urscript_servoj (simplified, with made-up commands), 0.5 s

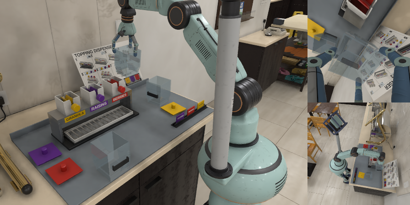R joints 2 38 49 0 81 -4, 647 -22 309, 11 -1 -99, 99 4 11, 111, tips 0 -64 147, 56 31 147, -55 31 147. Torso joints 310. Base. Camera -339 790 698, 61 -63 -49, -72 -70 1
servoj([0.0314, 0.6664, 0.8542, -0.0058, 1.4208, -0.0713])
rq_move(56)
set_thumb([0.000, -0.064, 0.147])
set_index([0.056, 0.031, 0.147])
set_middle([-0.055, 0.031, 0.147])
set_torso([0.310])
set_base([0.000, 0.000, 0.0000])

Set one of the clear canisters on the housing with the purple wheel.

servoj([-0.1432, 0.5857, 0.7595, -0.0168, 1.5583, 0.8253])
rq_move(83)
set_thumb([0.000, -0.049, 0.148])
set_index([0.032, 0.019, 0.146])
set_middle([-0.031, 0.019, 0.146])
set_base([0.000, 0.000, -0.0001])
